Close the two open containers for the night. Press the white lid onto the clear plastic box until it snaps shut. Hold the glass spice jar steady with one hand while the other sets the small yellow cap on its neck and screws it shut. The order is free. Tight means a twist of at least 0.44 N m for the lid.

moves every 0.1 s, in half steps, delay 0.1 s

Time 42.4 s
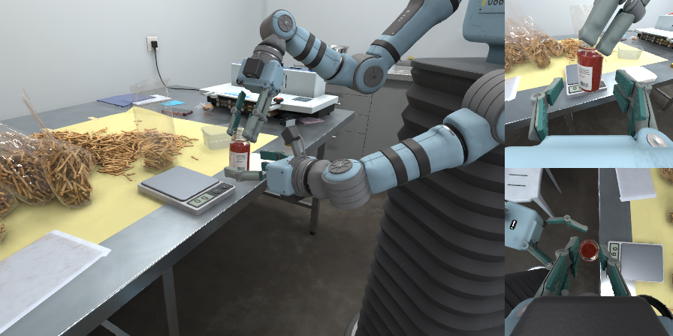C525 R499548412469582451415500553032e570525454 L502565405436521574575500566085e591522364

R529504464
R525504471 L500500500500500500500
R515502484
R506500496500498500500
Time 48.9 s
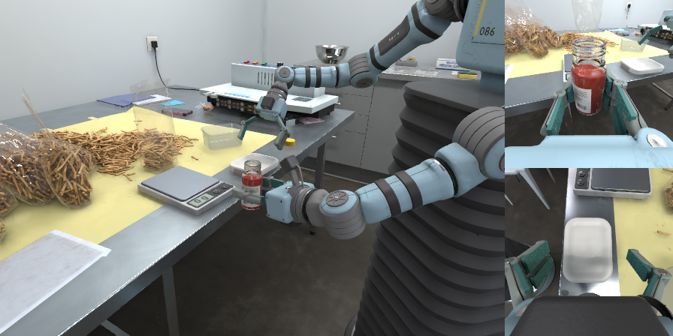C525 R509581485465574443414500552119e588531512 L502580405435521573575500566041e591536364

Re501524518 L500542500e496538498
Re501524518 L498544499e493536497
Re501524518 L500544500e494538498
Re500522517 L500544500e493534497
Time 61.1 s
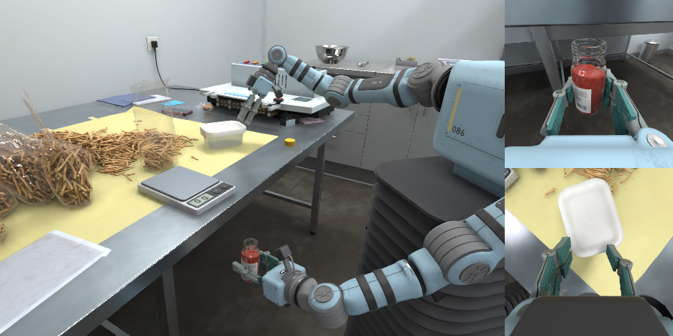C525 R501575533456589489491508599060e580549525 L502627405435521573575500566041e592585364

R568518502493536474500
R548512500495522481500
R526504500496510490500
hold
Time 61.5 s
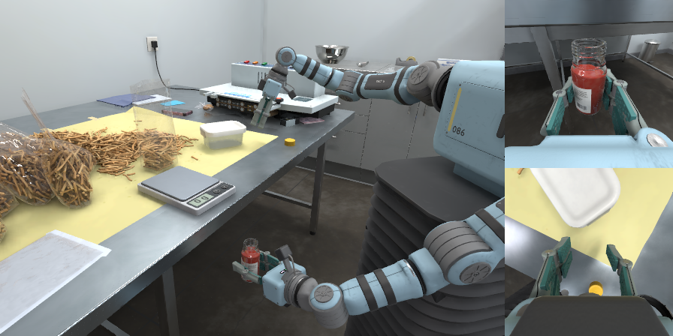C525 R511578533466594495512509599060e587545530 L502627405435521573575500566041e592585364

hold
hold
hold
R500500500
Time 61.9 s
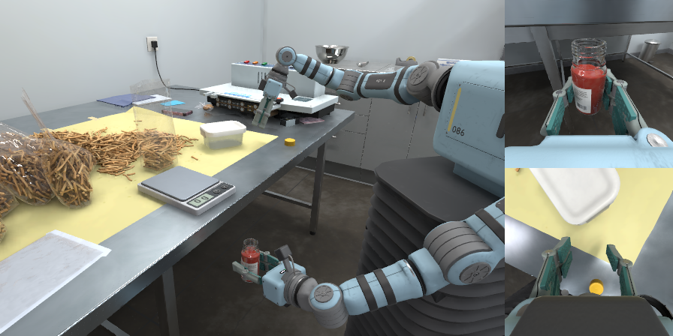C525 R511578533466594494512510599060e587545530 L502627405435521573575500566041e592585364

R500502500
L500494500e500496500
Re504490502 L500488500e500488500
Re506482502 L500482500e500482500
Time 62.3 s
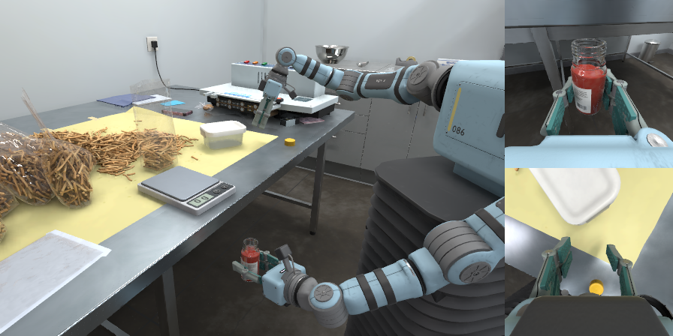C525 R511578533466594494512510599060e587545530 L502627405435521573575500566041e592585364

Re507478503 L503476499e500476500
Re509474504 L503470499e500472500
Re509470504 L501466498e500466500
Re509470504 L500466500e500464500
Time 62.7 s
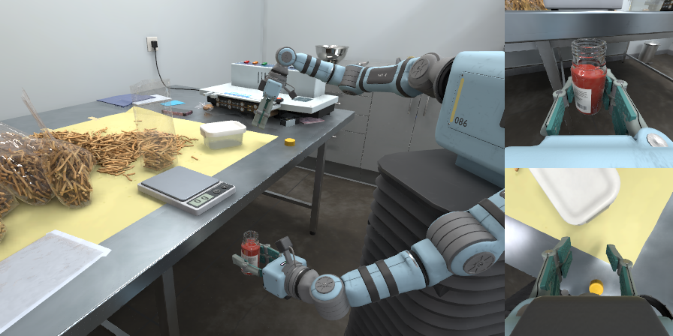C525 R511578533466594494512510599060e589539531 L502621405435521573575500566041e592579364

Re508470501 L500462500e500462500
Re506470500 L502456501e504462502
Re505472498 L502454501e504460502
Re503474497 L502456501e502460501
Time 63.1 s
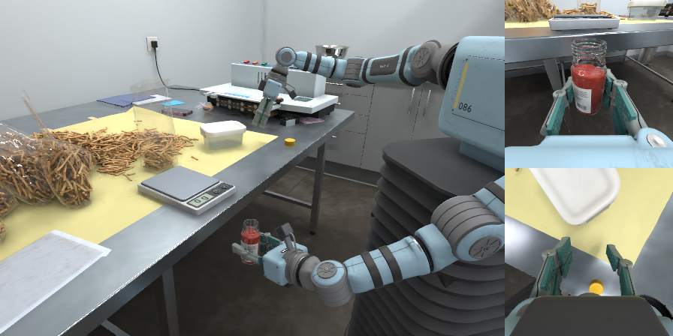C525 R511578533466594494512510599060e590535531 L502613405435521573575500566041e592573364

Re503476497 L501456498e502460501
Re502478494 L501456498e502460501
Re502480494 L500456500e500458500
Re500480494 L502460501e498458499
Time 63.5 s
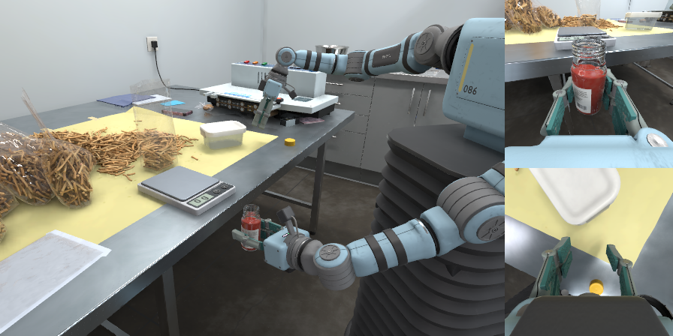C525 R511578533467594494512510599060e590529530 L502603405435521573575500566041e593562365

Re501482492 L500462500e494454498
Re501484492 L501466498e494456498
Re500486494 L501472498e496466498
Re500488496 L500476500e500476500
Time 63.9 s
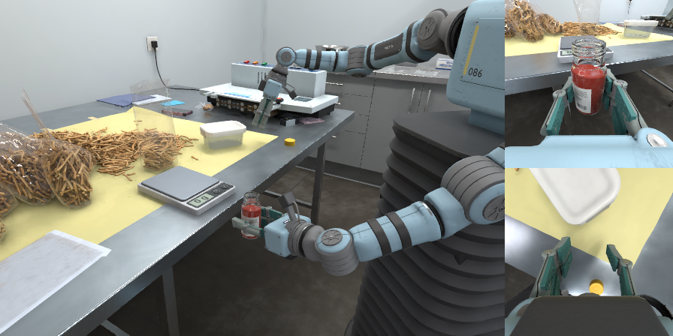C525 R511578533466594494511510599060e590525528 L502596405435521573575500566041e592554364

Re500492496 L500480500e500482500
R500496500 L500486500e500488500
L500492500e500494500
Le500498500
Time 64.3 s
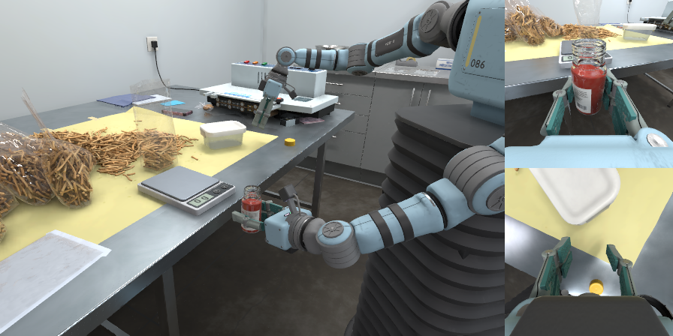C525 R511578533466594494511510599060e590524527 L502593405435521573575500566041e592551364

hold
hold
R515502500500510494500
R534506501499522487500
R562512501497536480500
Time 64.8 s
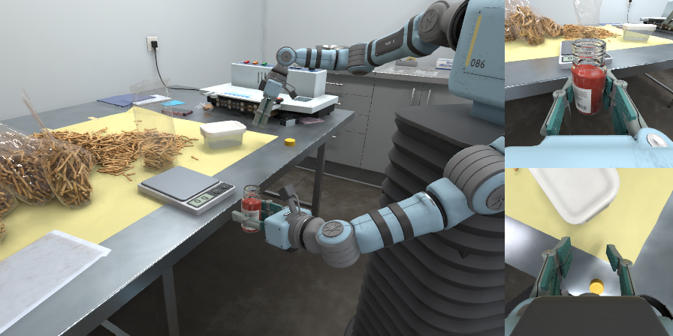C525 R512578533468595495514510598060e591524528 L502593405435521573575500566041e592551364

R585516502495548470500
R599520501495556465500
R597518500495556464500
R577514501495544470500
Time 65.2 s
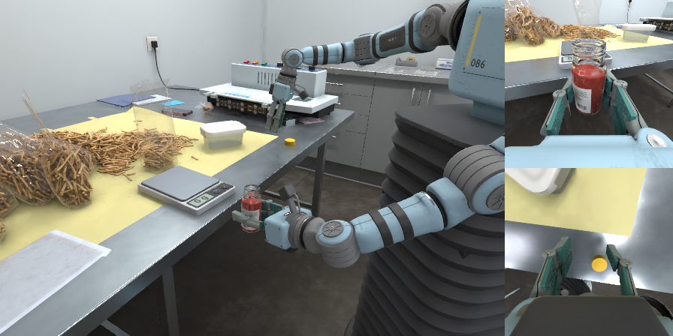C525 R528582533484599501546507588060e596515533 L502593405435521573575500566041e592551364

R551506501496530479500
R530502501496516488500
hold
hold
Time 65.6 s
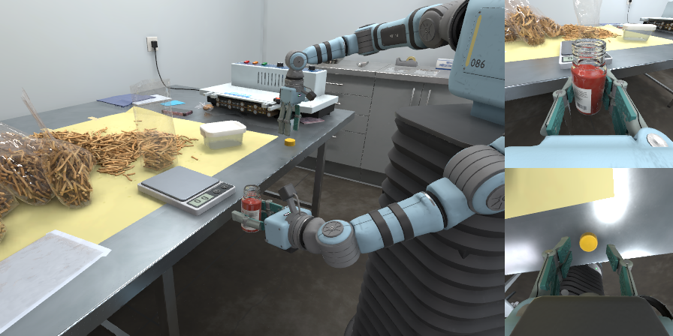C525 R539584533499600501566500575060e597509534 L502593405435521573575500566041e592551364

R503498499
R501500498500500500494
R501510498
R502522496500498500500
